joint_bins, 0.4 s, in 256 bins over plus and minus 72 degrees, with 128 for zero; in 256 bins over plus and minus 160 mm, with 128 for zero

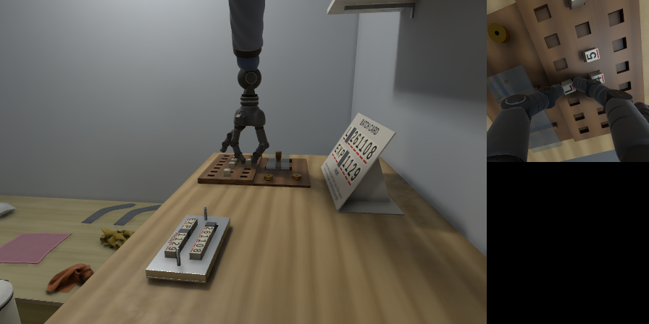R joints 90 64 -121 81 -60 4 38, 716 -672 847, 0 1 -100, 34 94 1, 63, tips 0 -18 176, 15 17 179, -15 118 160. Torso joints 837. Base. Camera -299 -848 1122, 94 18 -27, 19 -98 -1

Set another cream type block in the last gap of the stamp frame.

138 136 126 140 121 125 130 81 128 128 128 128 128 128 128 128 128 126 128 128 128
